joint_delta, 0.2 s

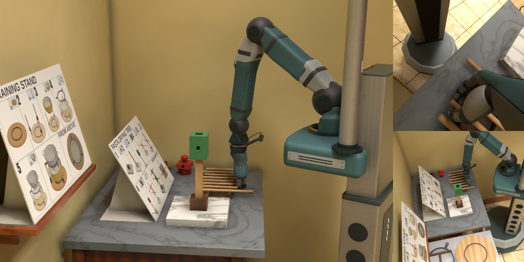R joints 4 46 127 7 -120, 411 -62 26, 27 -54 -80, -35 72 -60, 18, tips 15 31 124, 21 64 125, 4 63 126. Torso joints 695. Base. Camera -518 1695 754, 53 -81 -26, -84 -54 0

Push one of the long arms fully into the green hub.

R500500500500500489t500505500i500495500m500494500 B500500500
